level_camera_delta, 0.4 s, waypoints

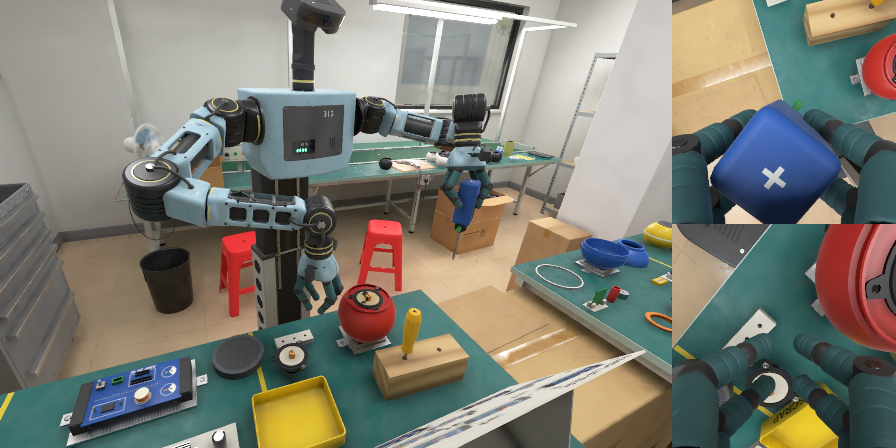R -19 485 593, 2 100 3, 93 -1 -38, 13, tips 19 -14 131, 19 15 131, -19 15 131, -19 -15 131. L 327 283 739, 6 96 -28, -99 3 -10, 30, tips 20 21 129, 19 -24 130, -19 -15 129, -19 12 127. Base. Camera 614, 2 43 90, 100 -4 0

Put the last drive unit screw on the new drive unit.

R595441545514519494501i500499500m500500500r500500500 L500499500500500500485t499478492i500537481m500528484r500477486 B500500500
